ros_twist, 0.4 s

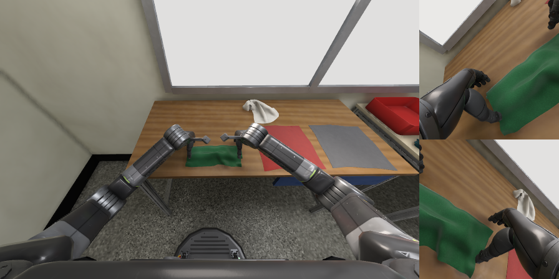R 504 -141 887, -1 0 -100, 100 1 -1, 92, tips 15 -8 124, 21 98 127, 4 101 126, -12 102 122, -28 99 105. L 501 92 883, -1 1 -100, -100 7 1, 82, tips 15 2 124, 21 -96 126, 4 -96 125, -13 -96 122, -28 -96 106. Base. Head 0 49. Camera 74 0 1444, 65 0 -76, 0 -100 0

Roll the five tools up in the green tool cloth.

right_twist: {linear: {x: 0.000, y: 0.000, z: -0.008}, angular: {x: 0.00, y: 0.00, z: 0.00}}
right_gripper: {position: 0.092}
right_thumb: {thumb_x: 0.000, thumb_y: 0.000, thumb_z: 0.000}
right_index: {index_x: 0.000, index_y: 0.000, index_z: 0.000}
right_middle: {middle_x: 0.000, middle_y: 0.000, middle_z: 0.000}
right_ring: {ring_x: 0.000, ring_y: 0.000, ring_z: 0.000}
right_little: {little_x: 0.000, little_y: 0.000, little_z: 0.000}
left_twist: {linear: {x: 0.000, y: 0.000, z: 0.000}, angular: {x: 0.00, y: 0.00, z: 0.00}}
left_gripper: {position: 0.082}
left_thumb: {thumb_x: 0.000, thumb_y: 0.000, thumb_z: 0.000}
left_index: {index_x: 0.000, index_y: 0.000, index_z: 0.000}
left_middle: {middle_x: 0.000, middle_y: 0.000, middle_z: 0.000}
left_ring: {ring_x: 0.000, ring_y: 0.000, ring_z: 0.000}
left_little: {little_x: 0.000, little_y: 0.000, little_z: 0.000}
cmd_vel: {linear: {x: 0.000, y: 0.000}, angular: {z: 0.000}}
head: {pan: 0.00, tilt: 0.00}
